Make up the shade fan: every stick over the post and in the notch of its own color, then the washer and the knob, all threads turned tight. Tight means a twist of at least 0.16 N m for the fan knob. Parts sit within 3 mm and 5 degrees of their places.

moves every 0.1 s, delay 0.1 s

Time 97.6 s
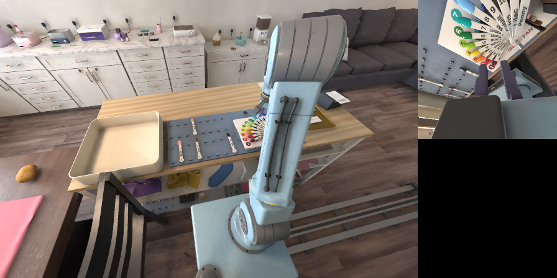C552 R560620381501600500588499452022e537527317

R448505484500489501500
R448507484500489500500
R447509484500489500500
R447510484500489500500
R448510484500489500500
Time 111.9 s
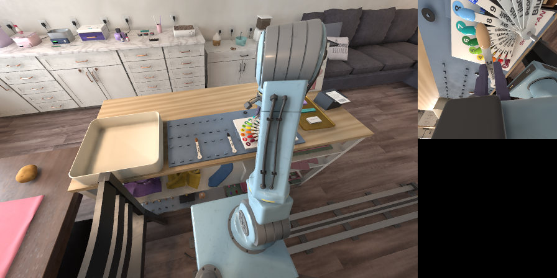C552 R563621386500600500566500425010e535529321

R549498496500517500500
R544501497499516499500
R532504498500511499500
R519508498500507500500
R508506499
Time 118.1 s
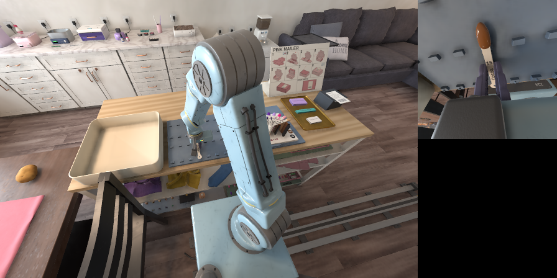C552 R485648356500600500598500521011e507531313

R501494500
R505488501500502500500
R516483504500507500500
R528481507500512500500
R539480509500517500500
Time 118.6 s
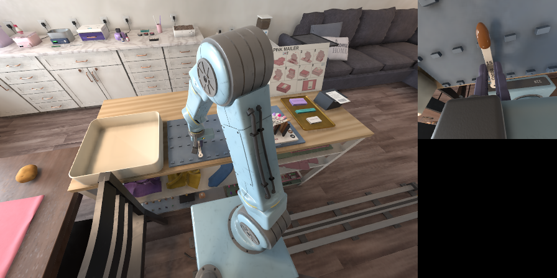C552 R488644357500600500599500516010e510528311

R545480510500520499500
R548481512500522499500
R549482512500522500500
R550484512500522500500
R550484512500522500500
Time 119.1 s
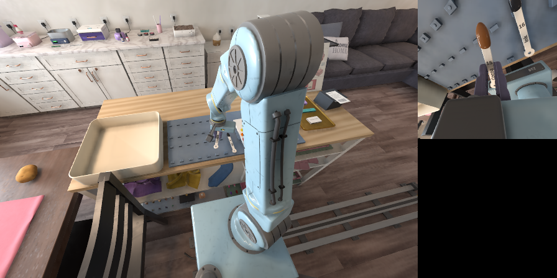C552 R512633362500600500598500479010e522524305

R550485512499522500500
R550485512499522500500
R549486512500522499500
R550487511500522499500
R550488512500522500500
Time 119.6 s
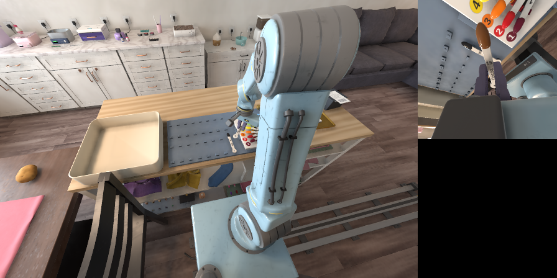C552 R539625369500600500581500441010e530522305

R551489513500522500500
R551490512500523500500
R550492512500523499500
R551493512500522499500
R550496512500522500500e509511525
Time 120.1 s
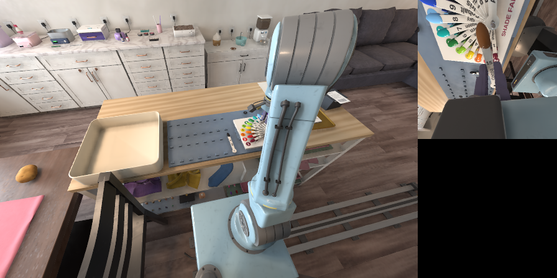C551 R567619375500600499549500413010e536525313

R547500511500521500500
R541505510500518500500
R528510506501512500500
R515512503501506499500
R505507502500503499500
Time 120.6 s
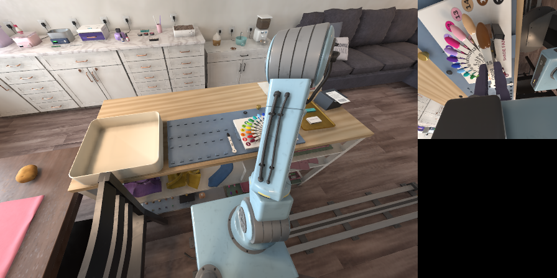C552 R590620380499600500517500401010e542532326

hold
R500500500
hold
hold
R500501499500499500500
R501503499
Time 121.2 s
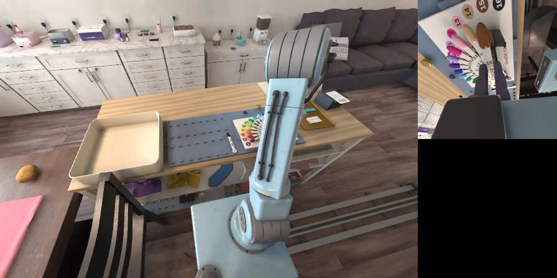C552 R591622380500600500514500401010e542533327

R502505499500499500500
R501508500
R500510500
R500512500
R500511499
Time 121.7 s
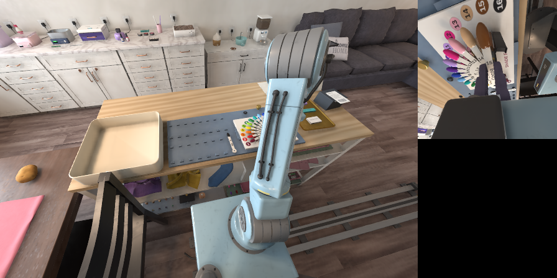C552 R592626380500600500515500401010e543534329

R500508500
R500504500
hold
hold
R500500500500500500511
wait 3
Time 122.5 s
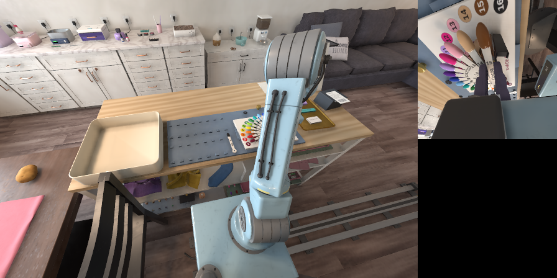C552 R592629380500600500515500401010e543535330

hold
hold
hold
hold
R500496500
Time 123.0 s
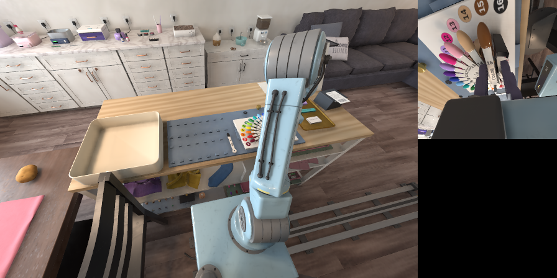C552 R592629380500600500515500401022e543535330

R500488501
R495481500500496500500
R486478497500490500500
R476481494500483500500
R467490492500477501500
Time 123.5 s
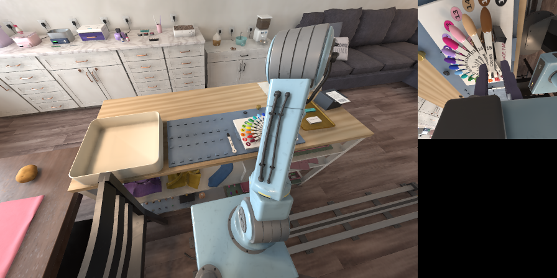C552 R588621379500600500526500403022e542531325

R462499491500473501500
R460505490500472500500
R459509490500472500500
R460511490500472500500
R461513490500472500500
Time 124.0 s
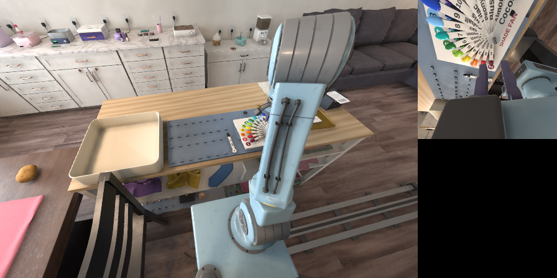C552 R567622374500600500569500428022e537525314

R460515490500472500500
R460516491500472500500
R461517491500472500500
R461519490500472500500
R461520490500472501500
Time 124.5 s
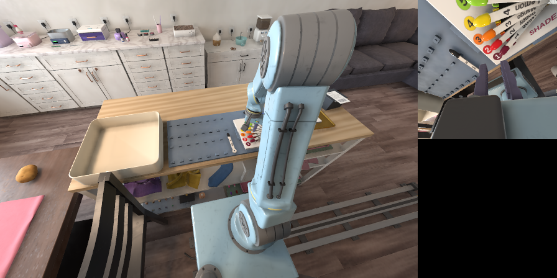C552 R545630369500600500596500474022e533524310

R462522490500473501500
R467522491500476500500
R474519493500481500500
R482516496500487500500
R491510498500494500500
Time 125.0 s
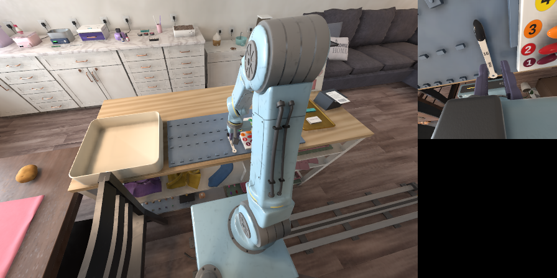C552 R528642365500600500598500518022e528526314

R496504499
hold
hold
R502508500500500500500
R503515500
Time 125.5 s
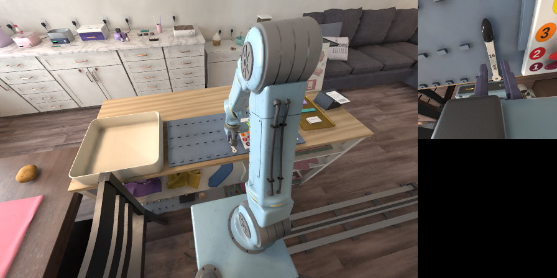C552 R526644364500600500598500521022e527527316

R503513501
R502505501500500500478
hold
hold
R500500500
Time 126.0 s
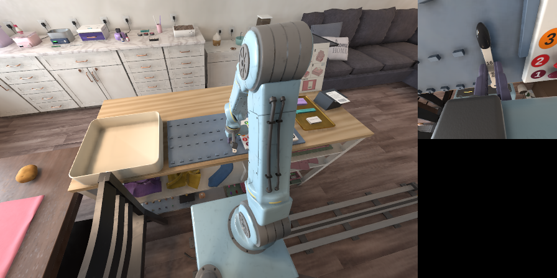C552 R527648365500600500598500521011e527529320

hold
hold
R500499500
R501492500500501500500
R504483501500503500500
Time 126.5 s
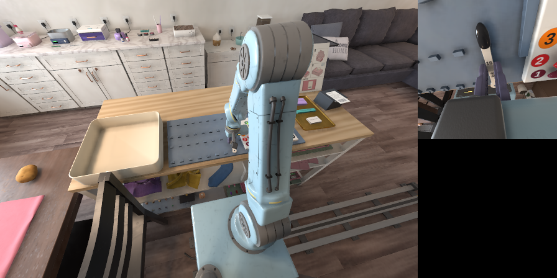C552 R527648364500600500598500521010e527529319

R513476503500511500500
R523472505500519500500
R530473505500525500500
R532475506500527500500
R533477507500528500500
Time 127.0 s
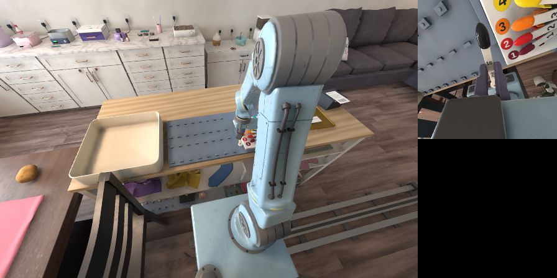C552 R538634367500600500599500489010e531524311

R533479507500528500500
R533481507500527500500
R534482507499528500500
R534483507499528500500
R533485507500528500500
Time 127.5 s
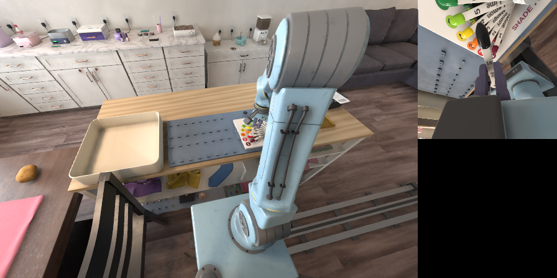C552 R556623370500600499580500440010e535523308

R533486506500528499500
R533487506500527499500
R533489507500528500500
R533492507500528500500e502507515
R533495507500527500500
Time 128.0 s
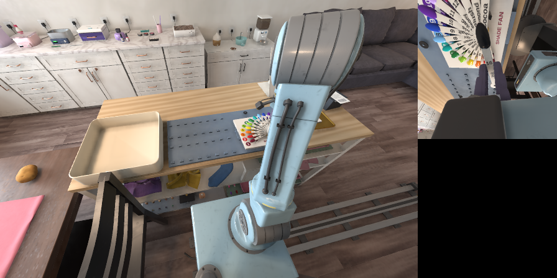C552 R574616374500600500539500408010e538524312

R532498507500527500500
R532505506500526500500
R528512506500523500500
R518516504500515500500
R508516501500507499500
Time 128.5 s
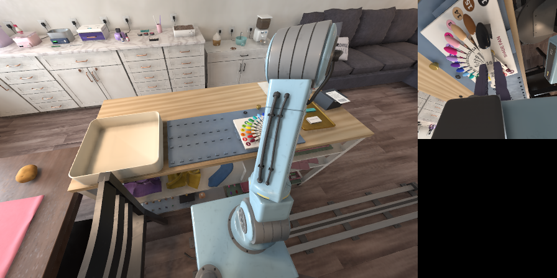C552 R591618377500600499493499400010e540530323

R502510499
R500503500
hold
hold
R501501499
R502503498
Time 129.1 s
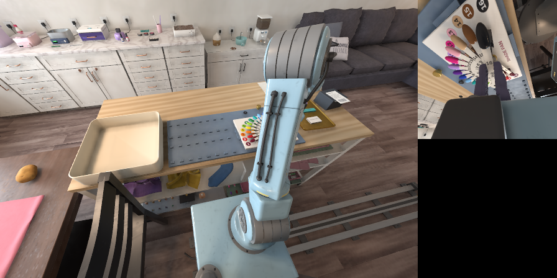C552 R592622377500600499490499401010e541532326

R501505499
R500507500
R500508500
R500509500
R500508500
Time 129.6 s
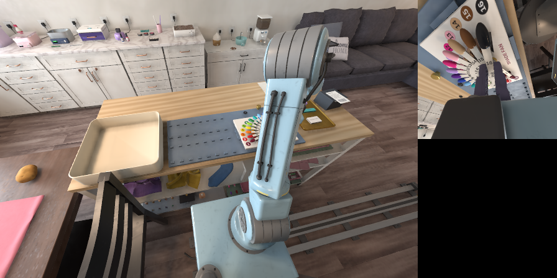C552 R592625377500600499490499401010e541533327

R500506500
R500504500
hold
R500500500
hold
R500500500500500500511
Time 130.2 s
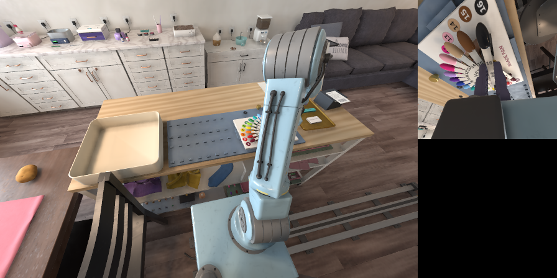C552 R592627377500600499490499401010e542533329

hold
hold
hold
R500499500
R500494501
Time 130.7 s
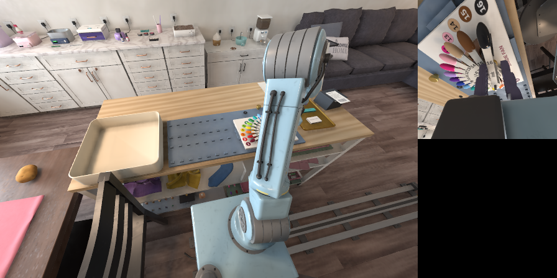C552 R592627377500600499490499401022e542533329

R499488503501499500500
R494489508501493500500
R487493515500487500500
R478497524499480500500
R473498530500474500510
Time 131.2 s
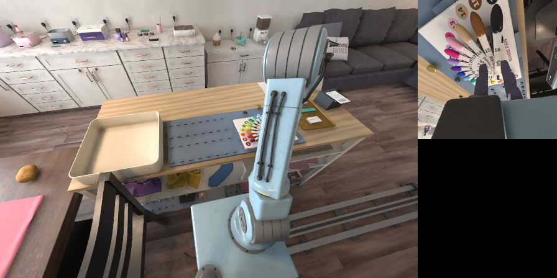C552 R588623382500600500503500400022e541533327

R471501533500471500500
R471503533500471500500
R470505533500472501500
R471506533500472501500
R471509533500471500500
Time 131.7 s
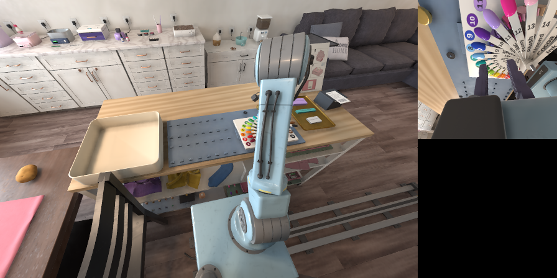C552 R572624399500600499554500416032e538537334

R470512534501471500500
R470516533501472500500
R472520532500473500500
R475526528500476500500
R480531523501480500500
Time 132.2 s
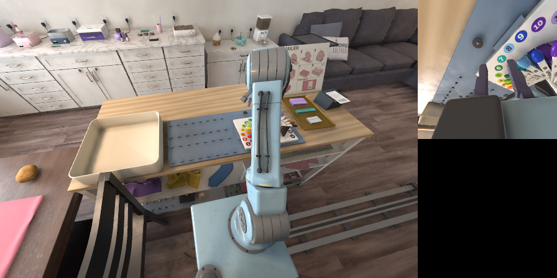C552 R557633417500600499589499455032e536546345

R488527513501488501500
R495521506500495501500
R499511502
hold
hold
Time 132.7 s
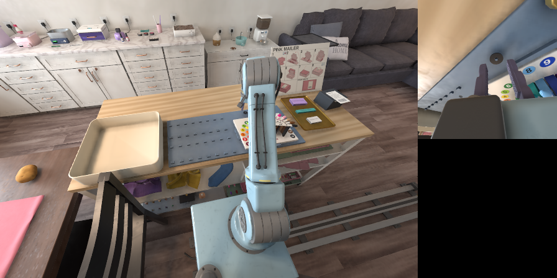C552 R552644423500600499595500470032e536555352

hold
hold
R501507499
R502513499
R502512499
R502507499501500500468
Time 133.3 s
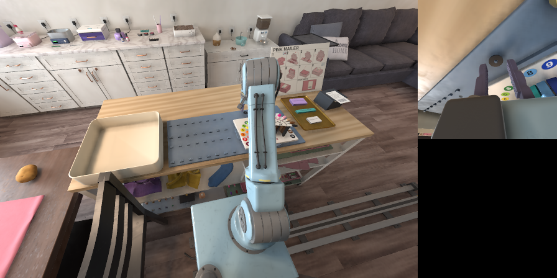C552 R552647422500600499595500470032e536556353

hold
hold
hold
hold
R500500500
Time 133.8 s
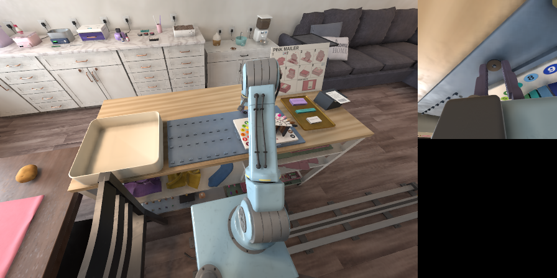C552 R553649422500600500595500469023e537556353

R500498500
R500490499
R502481496500497500500
R506473488500489500500
R511469479499481500500
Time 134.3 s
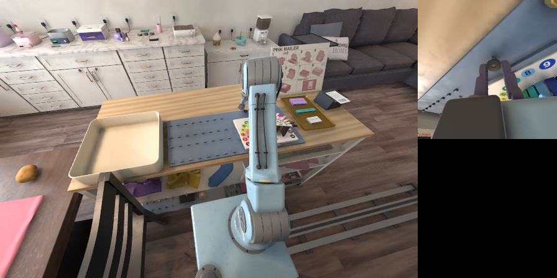C552 R553644421500600500596500471022e537554351

R514470472500475500500
R515476470500473500500
R516480469500472500500
R515483470500473500500
R516484469500472500500
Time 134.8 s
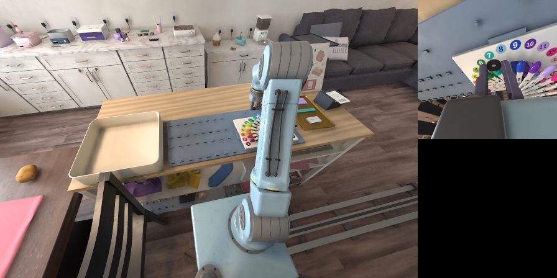C552 R561630407500600500599500516022e544540337

R516485469500472500500
R516487469500472500500
R515488470499473500500
R515489470500473500500
R515490470500473500500
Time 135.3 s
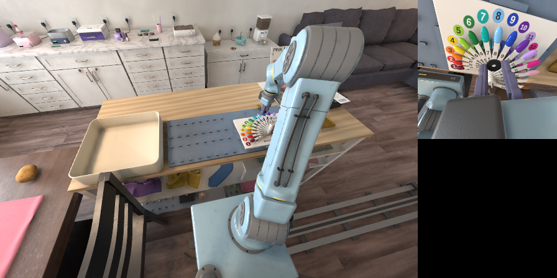C552 R569622390500600500578500563022e550530322

R515491470500473500500
R514494474500476500500
R511497480500482500500
R507500487500488500500
R503501493500494500500
